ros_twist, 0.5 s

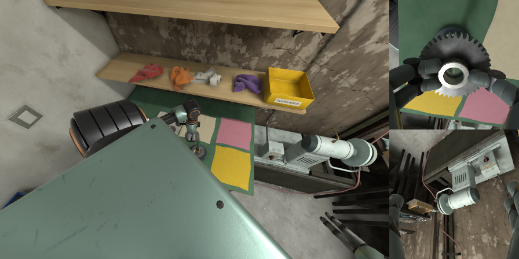R 418 -327 1162, 57 1 -82, 0 100 1, 126, tips 0 -75 146, 12 74 147, -12 74 147. L 339 348 1026, -1 0 -100, 72 70 -1, 27, tips 0 23 129, 12 -21 131, -12 -21 131. Base. Head 49 57. Camera 98 53 1689, 36 40 -84, 75 -66 0

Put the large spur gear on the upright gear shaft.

right_twist: {linear: {x: 0.001, y: -0.001, z: -0.001}, angular: {x: 0.00, y: 0.00, z: 0.00}}
right_gripper: {position: 0.126}
right_thumb: {thumb_x: 0.000, thumb_y: 0.000, thumb_z: 0.000}
right_index: {index_x: 0.000, index_y: 0.000, index_z: 0.000}
right_middle: {middle_x: 0.000, middle_y: 0.000, middle_z: 0.000}
left_twist: {linear: {x: 0.040, y: -0.062, z: 0.001}, angular: {x: -0.02, y: 0.03, z: 0.00}}
left_gripper: {position: 0.012}
left_thumb: {thumb_x: 0.000, thumb_y: 0.000, thumb_z: 0.000}
left_index: {index_x: 0.000, index_y: 0.000, index_z: 0.000}
left_middle: {middle_x: 0.000, middle_y: 0.000, middle_z: 0.000}
cmd_vel: {linear: {x: 0.000, y: 0.000}, angular: {z: 0.000}}
head: {pan: 0.00, tilt: 0.00}
